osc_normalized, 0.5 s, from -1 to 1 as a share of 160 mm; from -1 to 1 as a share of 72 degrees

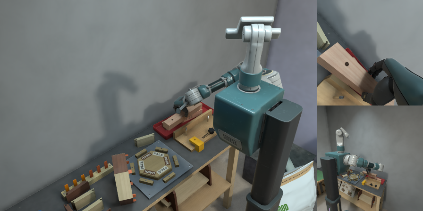R 517 -142 162, 6 -27 -96, 100 1 6, 39, tips 15 20 124, 24 74 125, 6 74 125, -10 43 56, -22 42 50. Base. Camera -411 814 1186, 62 -52 -59, -67 -74 -5

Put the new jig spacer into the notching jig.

[-0.206, -0.425, -0.154, -0.005, 0.088, -0.033, 0.50, 0.000, 0.000, 0.000, 0.000, 0.000, 0.000, 0.000, 0.000, 0.000, 0.000, 0.000, 0.000, 0.000, 0.000, 0.000, 0.000, 0.000, 0.000]
